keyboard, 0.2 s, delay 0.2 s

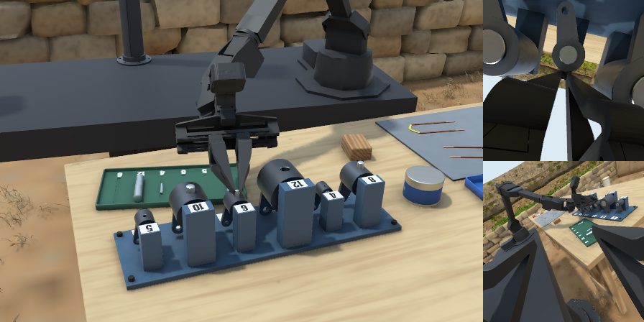R -437 283 878, 99 8 -14, -15 20 -97, 66. L -4 393 654, 15 35 -92, 99 0 16, 6. Camera 480, 0 48 88, 100 -1 0

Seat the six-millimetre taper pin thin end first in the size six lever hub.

L> r1 z15
